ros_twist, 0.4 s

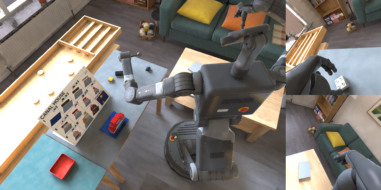R 454 -182 421, 0 0 -100, 100 0 0, 96, tips 15 -12 123, 21 106 124, 4 106 125, -13 107 122, -28 104 102. L 498 530 53, -1 0 -100, -98 -20 1, 43, tips 15 -17 125, 24 -76 126, 6 -76 125, -10 -40 66, -22 -39 60. Base. Camera -508 416 1207, 53 1 -85, -5 -100 -4

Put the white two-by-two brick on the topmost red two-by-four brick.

right_twist: {linear: {x: -0.001, y: 0.000, z: 0.001}, angular: {x: 0.00, y: 0.00, z: 0.00}}
right_gripper: {position: 0.096}
right_thumb: {thumb_x: 0.000, thumb_y: 0.000, thumb_z: 0.000}
right_index: {index_x: 0.000, index_y: 0.000, index_z: 0.000}
right_middle: {middle_x: 0.000, middle_y: 0.000, middle_z: 0.000}
right_ring: {ring_x: 0.000, ring_y: 0.000, ring_z: 0.000}
right_little: {little_x: 0.000, little_y: 0.000, little_z: 0.000}
left_twist: {linear: {x: 0.000, y: -0.001, z: -0.002}, angular: {x: 0.00, y: 0.00, z: 0.00}}
left_gripper: {position: 0.043}
left_thumb: {thumb_x: 0.000, thumb_y: 0.000, thumb_z: 0.000}
left_index: {index_x: 0.000, index_y: 0.000, index_z: 0.000}
left_middle: {middle_x: 0.000, middle_y: 0.000, middle_z: 0.000}
left_ring: {ring_x: 0.000, ring_y: 0.000, ring_z: 0.000}
left_little: {little_x: 0.000, little_y: 0.000, little_z: 0.000}
cmd_vel: {linear: {x: 0.000, y: 0.000}, angular: {z: 0.000}}
